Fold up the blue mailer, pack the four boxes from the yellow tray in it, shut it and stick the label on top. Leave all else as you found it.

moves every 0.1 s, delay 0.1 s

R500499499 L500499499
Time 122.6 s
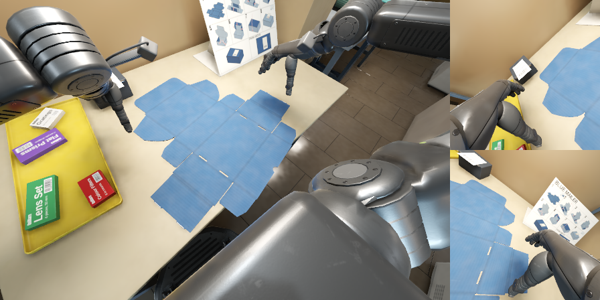C559 R545580362500600500440500580096t515488623i521606624m504606625r487607622l472604602e615516290 L442582321500600500560500420096t515512623i521394624m504394625r487393622l472396602e398546249 E463551

R500495498 L500495498e502505501
R500487498e505498500 L500487498501500500500e506509501
R500477498501500501500e507494500 L500477498e511509500
R500471498e508491501 L500471498e514505500
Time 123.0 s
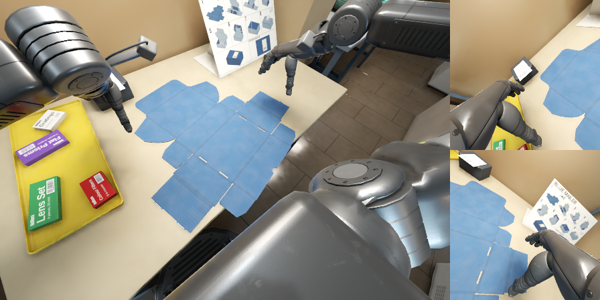C558 R544579364499600500440499580096t515488623i521606624m504606625r487607622l472604602e615519291 L441581322500600501561501420096t515512623i521394624m504394625r487393622l472396602e399552251 E463551

R501472498e506488502 L501472498e515501500
R500475499e504488504 L500476499e515499500
R499478500500500499500e503487505 L499479499e514499499
R498481500e503487505 L499482500e515501499
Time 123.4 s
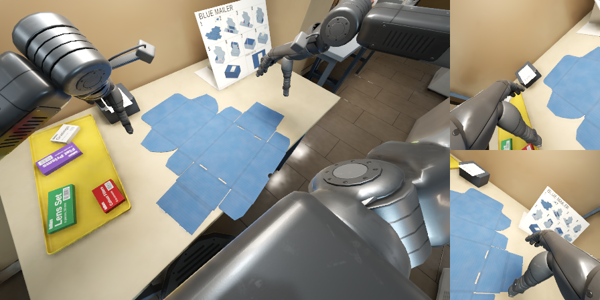C556 R541579368499600500439499580096t515488623i521606624m504606625r487607622l472604602e614524296 L438580326500600501561501421096t515512623i521394624m504394625r487393622l472396602e399561254 E463551

R498487499e502488505 L499488500e516505498
R499494500e501493504 L499496500499500500500e515511499
L499500499e510510501
Le503505501
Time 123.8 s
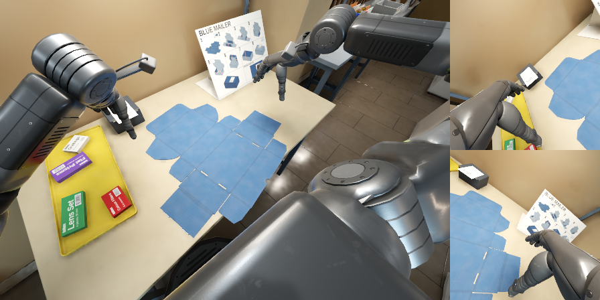C555 R538584371500600500439499580096t515488623i521606624m504606625r487607622l472604602e612528301 L435585329500600499561499421096t515512623i521394624m504394625r487393622l472396602e404572256 E463551

R499498499
hold
hold
B498497502
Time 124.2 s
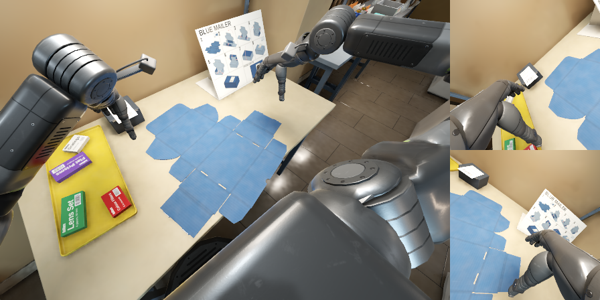C555 R538583371500600500439499580096t515488623i521606624m504606625r487607622l472604602e613528301 L436585329500600500561500421096t515512623i521394624m504394625r487393622l472396602e404572256 E463551

B495490507
B491481514
B486472521
B481464527
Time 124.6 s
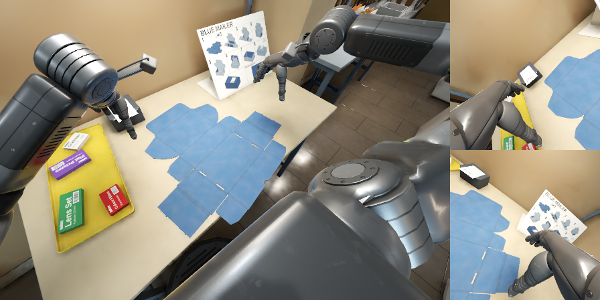C555 R539583371500600501439500580096t515488623i521606624m504606625r487607622l472604602e613528300 L436585329500600500561499421096t515512623i521394624m504394625r487393622l472396602e404572257 E463551

B478458532
B476451536
B475447540
B473443542
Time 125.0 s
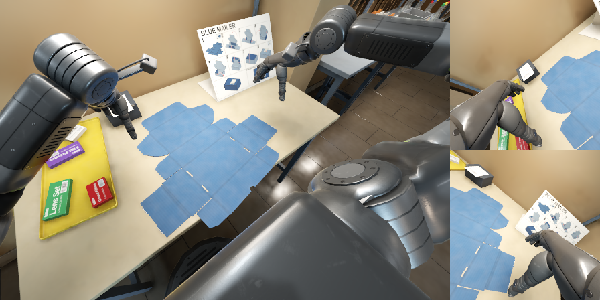C555 R539583371500600501439499580096t515488623i521606624m504606625r487607622l472604602e611527299 L436585329500600500561500421096t515512623i521394624m504394625r487393622l472396602e402572258 E463551

B472441544
B471440545
B472441544
B473445541
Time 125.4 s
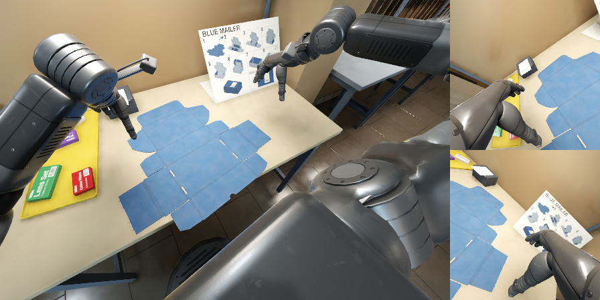C555 R538583371499600500439499580096t515488623i521606624m504606625r487607622l472604602e612528301 L436584329500600500561500421096t515512623i521394624m504394625r487393622l472396602e403572257 E463551

B475448539
B477452536
B480459531
B483467525
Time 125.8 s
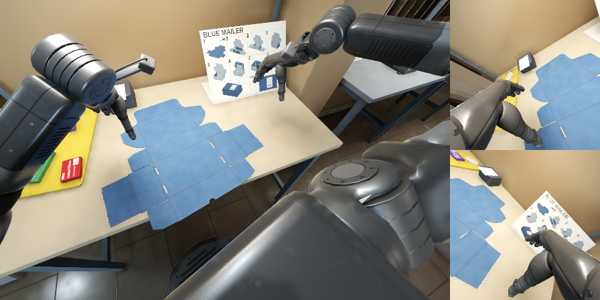C555 R538583371499600500439499580096t515488623i521606624m504606625r487607622l472604602e610528299 L435584329500600500561500421096t515512623i521394624m504394625r487393622l472396602e401572257 E463551

B487475520
B491483513
B495492506
hold
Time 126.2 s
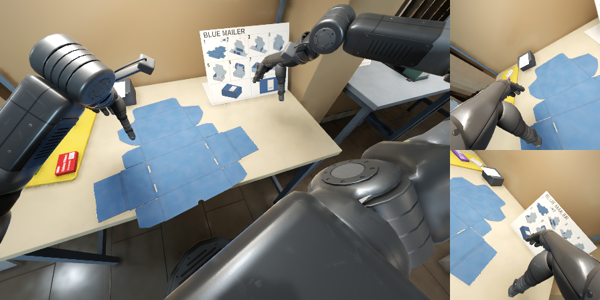C555 R538583371499600500439499580096t515488623i521606624m504606625r487607622l472604602e611527301 L435584329500600500561500421096t515512623i521394624m504394625r487393622l472396602e402572255 E463551

hold
hold
hold
hold
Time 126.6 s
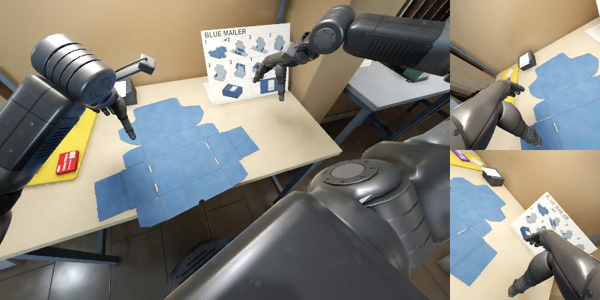C555 R538583371500600500439499580096t515488623i521606624m504606625r487607622l472604602e613528301 L436585329500600500561500421096t515512623i521394624m504394625r487393622l472396602e404572256 E463551

hold
hold
hold
E504500
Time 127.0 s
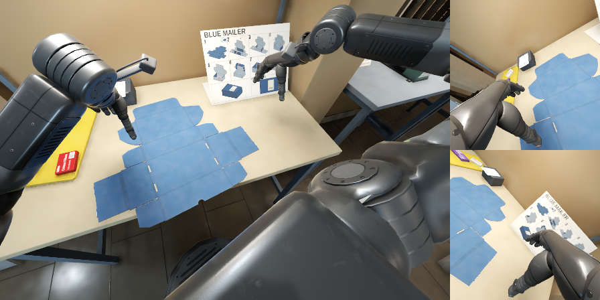C555 R538583371499600500439499580096t515488623i521606624m504606625r487607622l472604602e612528301 L436585329500600500561500421096t515512623i521394624m504394625r487393622l472396602e404572256 E463551

L500499499 E524498
E555496
E587494
E608493
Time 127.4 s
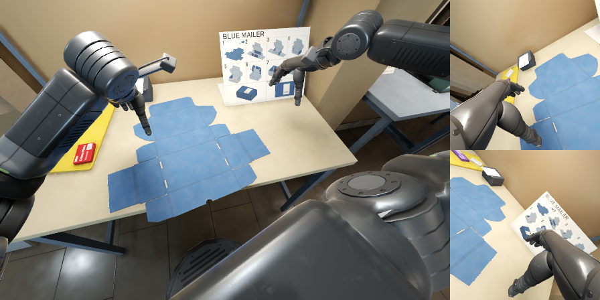C555 R557583365500600500450499587096t515488623i521606624m504606625r487607622l472604602e621528285 L449585337500600500550500413096t515512623i521394624m504394625r487393622l472396602e408572268 E471551

E611493
E594494
E561496
hold
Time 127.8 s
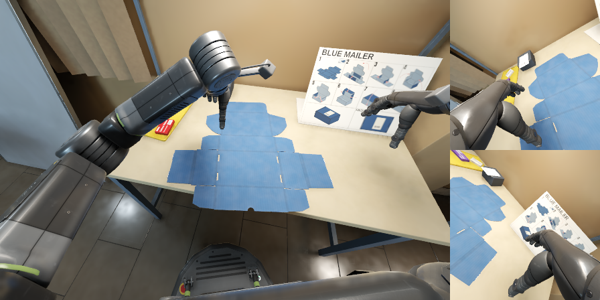C554 R610584327500600501492499600096t515488623i521606624m504606625r487607622l472604602e634528227 L501585348500600500508500400096t515512623i521394624m504394625r487393622l472396602e434572304 E496549

hold
hold
hold
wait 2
R482515509498502500500t500502501i500498501m500498500r500498500l500499501 L484516501498503500500t500498501i500502501m500502500r500502500l500501501e477499498
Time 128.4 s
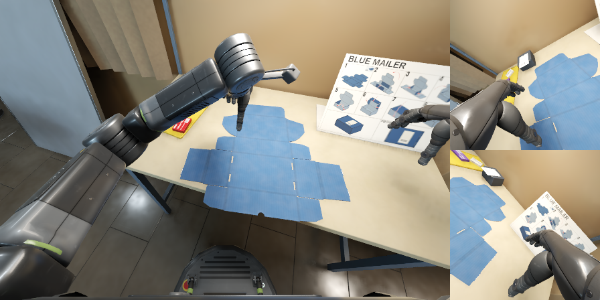C553 R616584319500600501499499600096t515488623i521606624m504606625r487607622l472604602e633528218 L509585347500600500501500400096t515512623i521394624m504394625r487393622l472396602e440573308 E500549

R465532519496505500500t500507501i500493501m500492500r500492500l500495503 L468533503496505500500t500493501i500507501m500508500r500508500l500505503e455499495
R454543525495506500500t500511501i500489501m500488500r500488500l500492504 L457544505494506500500t500489501i500511501m500512500r500512500l500508504e446507490
R455542526495506500500t500512501i500487500m500488500r500488500l501492504 L457544505494506500500t500488500i500513500m500512500r500512500l500508504e454515485
R457542525495506500500t500512500i500489500m500488500r500488500l501492504e493592555 L460543503494507500500t500488500i500511500m500512500r500512500l501508504
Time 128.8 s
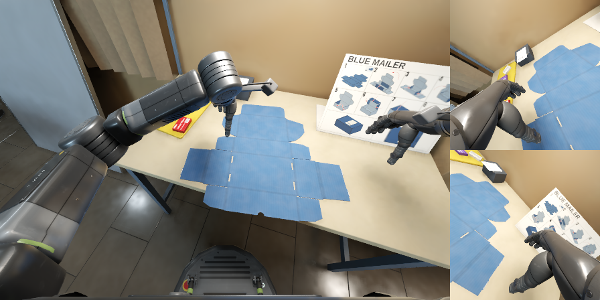C553 R604596326500600495505505600085t515497624i521596626m504597625r488597622l472598606e637551235 L497598348499600494494494400085t515503624i521404626m504403625r488403622l472402606e422575304 E500549

R459541523495506500500t500512500i500489500m500488500r500488500l500493503e483578551 L465542503495506500500t500488500i500512500m500512500r500512500l501507503
R465543518496505500500t500505500i500495500m500495500r500495500l500491502 L473543501497504500500t500494500i500503500m500502500r500507500l501508502
R475545512497503500500t500505500i500495500m500495500r500495500l500492501 L481543501498503500500t500484500i500508500m500504500r500505500l500507501e486525483
R487547506t500503500i500499500m500499500 L490542499t500497500i500503500m500503500l500503500
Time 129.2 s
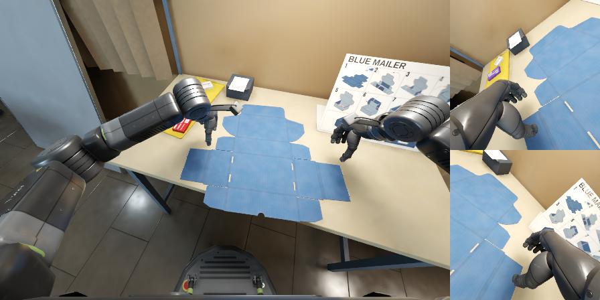C553 R590612333498599489512511599062t515508624i521585625m504585625r488585622l472590609e632572250 L486613349499599489488489401062t515492624i521415625m504414625r488415622l473410609e413581298 E500549

R495544501t500512500i500495500m500497500 L496539499t500491500i500506500l499502500
R499528499t500502500i500499500 L500525499t500504500i500499500m500503500
Rt500507500i500495500m500497500 Li500499500l500501500
Rt500496500i500501500m500499500
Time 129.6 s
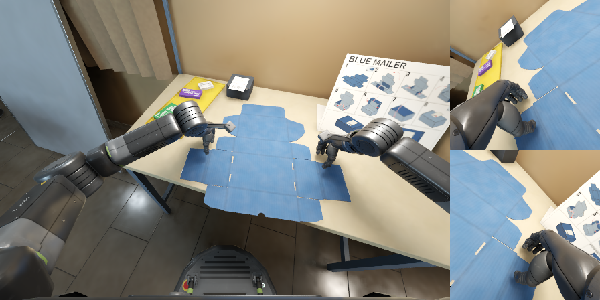C553 R587628335498599487513513598052t515515625i521581625m504583625r488583622l472584609e629580251 L484628349498599487486487402051t515484624i521420625m504417625r488417622l472415609e411589294 E500549

hold
hold
hold
hold
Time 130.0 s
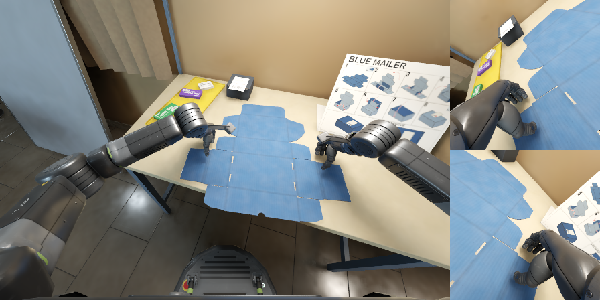C553 R587628335498599488513512598055t515512625i521582625m504582625r488583622l472584609e629581251 L484629349498599488486488402055t515488624i521418625m504418625r488417622l473415609e411589294 E500549

R499497499 L498498499
hold
hold
L499498499
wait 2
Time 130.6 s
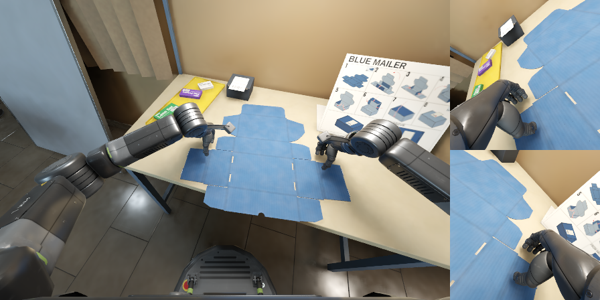C553 R587628335498599488513512598056t515512625i521582625m504582625r488583622l472584609e629580251 L483628349498599488486488402055t515488624i521418625m504418625r488417622l473415609e411589294 E500549

R499500499 L499500499
R499502499 L499503499
R499504499 L500505499
R499505499 L500506499
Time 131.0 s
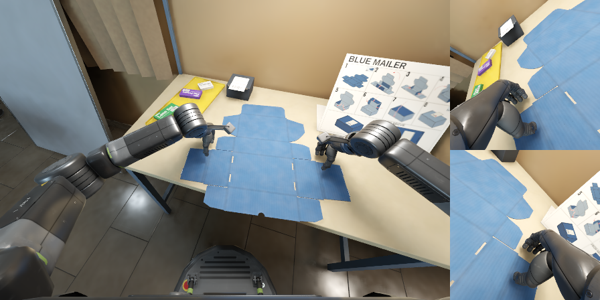C553 R587629335498599488513512598056t515512625i521582625m504582625r488583622l472584609e629581251 L483629349498599488486488402055t515488624i521418625m504418625r488417622l473415609e411589293 E500549

R499505499 L500505499
R499505499 L499505499
R499505499 L499505499
R499505499 L499506499
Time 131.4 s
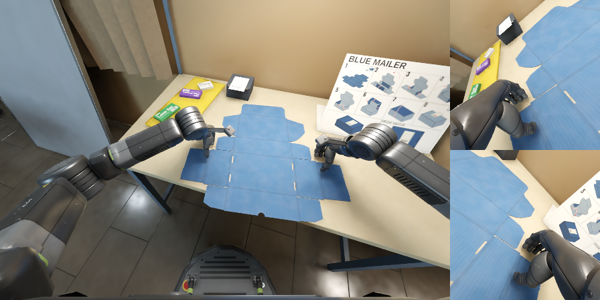C553 R587632335498599488513512598056t515512625i521582625m504582625r488583622l472584609e629582250 L484632349498599488486488402055t515488624i521418625m504418625r488417622l473415609e411591293 E500549

R500505499 L499506500
R500505499 L499505500
R499505499 L499505499
R499505499 L499505499
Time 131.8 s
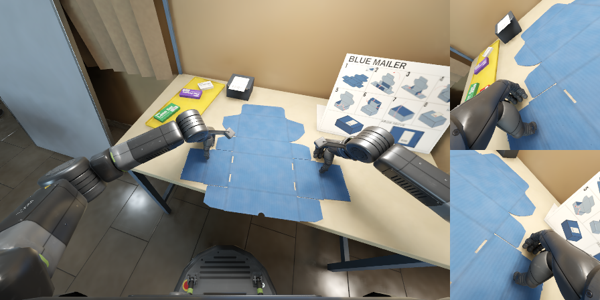C553 R587634335498599488513512598056t515512625i521582625m504582625r488583622l472584609e628582250 L484634349498599488486488402055t515488624i521418625m504418625r488417622l473415609e411591292 E500549

R499498499 L499499499
R499498499
hold
hold
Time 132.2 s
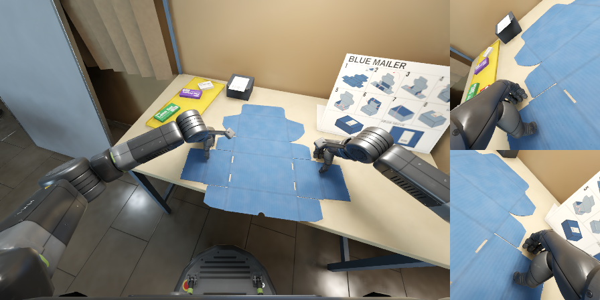C553 R587634335498599488513512598056t515512625i521582625m504582625r488583622l472584609e628582250 L484634349498599488486488402055t515488624i521418625m504418625r488417622l473415609e411592292 E500549

hold
Li500499500
R498499499 L499499498
R497499497 L501500496
R495500494500501500500 L503501493
R494500489500502500500 L503501491500501500500
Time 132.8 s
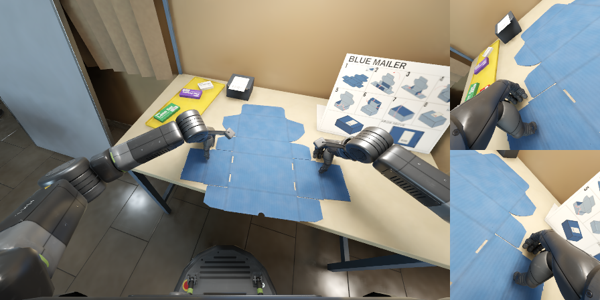C553 R586634335498599488513512598056t515512625i521582625m504582625r488583622l472584609e628582250 L484634349498599488486488402055t515488624i521418625m504418625r488417622l473415609e411592292 E500549

R494500485500502500500 L501501490500502500500
R495500481500503500500 L499501491500503500500i501501500
R495500477500504500500 L498501491499504500500
R494500474500505499500i500498500 L497501490499505500500
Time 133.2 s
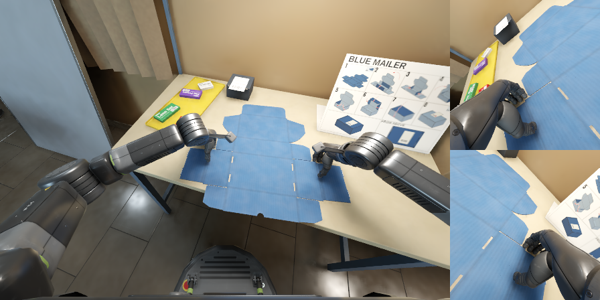C553 R585634330498599489516512598056t515512625i521583625m504582625r488583622l472584609e630581248 L485634346499599489484489402056t515488624i521416625m504418625r488417622l473415609e411592291 E500549

R494500472499505499500 L497501489499505500500i500502500
R494500472499505500500 L498501489500506500500
R494500472499505500500 L498501490500506501500
R494500474499505500500i500497500 L498501490499505500500i500502500
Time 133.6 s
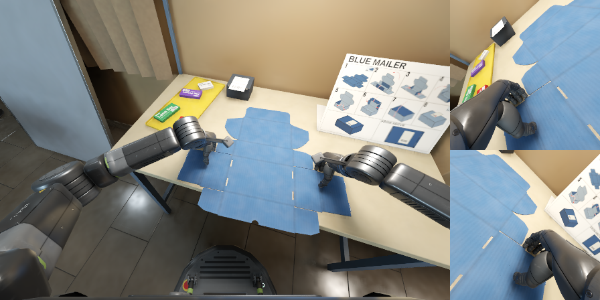C553 R583634320497599489523511597056t515512625i521583625m504582625r488583622l472584609e632577243 L484634342498599489478489403056t515488624i521417625m504418625r488417622l473415609e408592290 E500549

R494500476499505500500 L498501491499504500500
R495500480 L498501492499504500500
R496500485499502500500 L499501494
R497500492 L499501496
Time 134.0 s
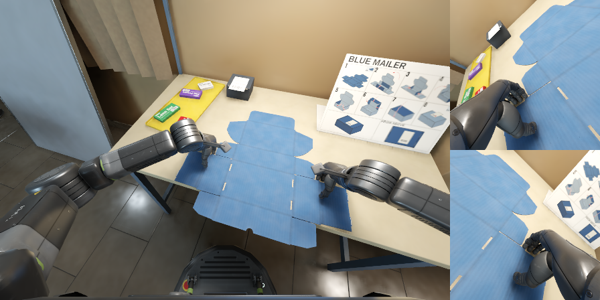C553 R581634310497599489529511595056t515512625i521582625m504582625r488583622l472584609e634573239 L484634340497599489472488405055t515488624i521418625m504418625r488417622l473415609e406592289 E500549

R498500497500501500500
hold
hold
R500498500499500500500 L499499500
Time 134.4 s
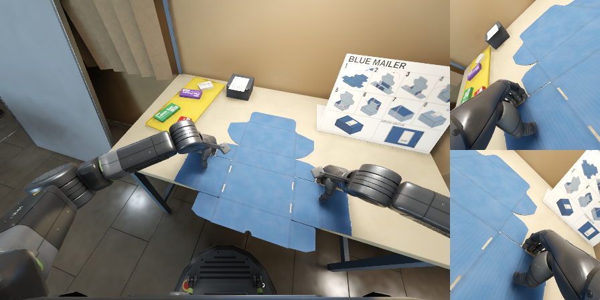C553 R580634309496599489530511595055t515512625i521582625m504582625r488583622l472584609e634572239 L484634339497599489471488405055t515488624i521418625m504418625r488417622l473415609e406592289 E500549

R501492503i500499500 L498493504500501500500i499501500m500499500
R503483509499500500500t500503500i500497500m500497500r500497500l500497500 L499485506500503500500t500497500i500504500m500503500r500503500l500503500
R504470520496500501500t500505500i500495500m500495500r500495500l500494500 L504483496500511498500t500495500i500505500m500505500r500505500l500505500
R504460531492500502500i500495500m500495500r500495500 L510486482500520495500i500505500r500505500l500505500
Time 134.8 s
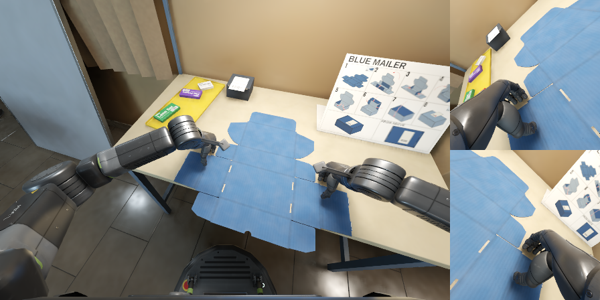C553 R581630311496599488530513594053t515513625i521580625m504581625r488582622l472583609e634572239 L484631340497599489468488406053t515487624i521420625m504419625r488418622l473417609e406591289 E500549

R502456537489500504500t500504500i500496500m500495500r500495500l500495500 L512490473500526493500t500496500i500504500m500505500r500505500l500505500
R501458540488500504500t500501500i500499500m500499500r500496500 L513490472500527493500t500499500i500501500m500501500r500504500
R502466545488500504500t500507499i500496500m500498500 L513490472500527493500t500493499i500504500m500502500e489494496
R502475550488500504500t500502500i500499500 L514490471500527493500t500499500i500501500m500502500e491494497
